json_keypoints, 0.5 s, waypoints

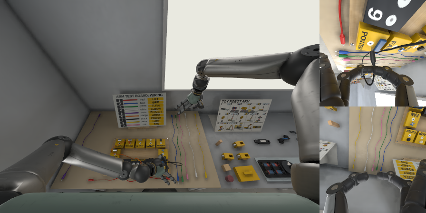R 596 -214 287, 0 0 -100, -25 97 0, 16, tips 0 -18 129, 23 103 129, 0 16 130, -23 103 129. L 307 -44 87, 34 -55 -76, 93 31 20, 0, tips 0 8 128, 23 -103 129, 0 -4 130, -23 -103 129. Base. Head 0 49. Camera 134 0 843, 66 0 -75, 0 -100 0
{"right": {"points": [596.0, -213.7, 406.9, 600.6, -231.2, 286.9, 591.5, -196.1, 286.9], "thumb": [0.0, -18.1, 129.1], "index": [23.0, 103.1, 128.8], "middle": [0.0, 16.0, 130.2], "ring": [-23.0, 103.1, 128.8]}, "left": {"points": [265.5, 21.6, 179.0, 315.9, -40.8, 89.2, 297.3, -47.0, 85.3], "thumb": [0.0, 7.7, 128.1], "index": [23.0, -102.7, 129.0], "middle": [0.0, -3.6, 129.9], "ring": [-23.0, -102.5, 129.2]}, "base": [0.0, 0.0, 0.000], "head": [0.001, 0.851]}

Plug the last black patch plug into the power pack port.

{"right": {"points": [596.1, -213.5, 406.8, 600.8, -231.2, 286.9, 591.6, -195.9, 286.8], "thumb": [0.0, -17.8, 128.9], "index": [23.0, 103.2, 129.0], "middle": [0.0, 16.1, 130.2], "ring": [-23.0, 103.2, 129.0]}, "left": {"points": [273.0, 21.0, 166.6, 321.0, -46.0, 78.8, 302.3, -52.6, 76.0], "thumb": [0.0, -6.1, 118.0], "index": [23.0, -106.0, 125.6], "middle": [0.0, 19.9, 111.3], "ring": [-23.0, -105.8, 125.7]}, "base": [0.1, 0.0, 0.000], "head": [0.004, 0.851]}
